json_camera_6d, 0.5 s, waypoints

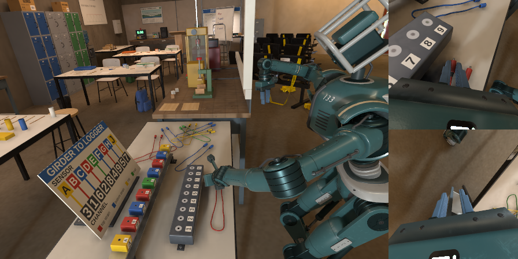R 408 -162 1353, 13 93 35, -82 30 -49, 29. L 83 225 1056, -14 27 95, 97 -15 18, 12. Base. Camera 672, -6 -90 -42
{"right": {"position": [0.408, -0.162, 1.353], "rotation": [0.562, 0.221, -0.797, -0.817, 0.299, -0.493], "gripper": 0.029}, "left": {"position": [0.083, 0.225, 1.056], "rotation": [-0.194, -0.952, 0.237, 0.972, -0.154, 0.180], "gripper": 0.012}, "base": [0.000, 0.000, 0.000]}

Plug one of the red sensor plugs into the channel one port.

{"right": {"position": [0.408, -0.162, 1.353], "rotation": [0.562, 0.221, -0.797, -0.817, 0.299, -0.493], "gripper": 0.029}, "left": {"position": [0.071, 0.161, 0.986], "rotation": [-0.033, -0.902, 0.431, 0.999, -0.048, -0.024], "gripper": 0.000}, "base": [0.000, 0.000, 0.000]}
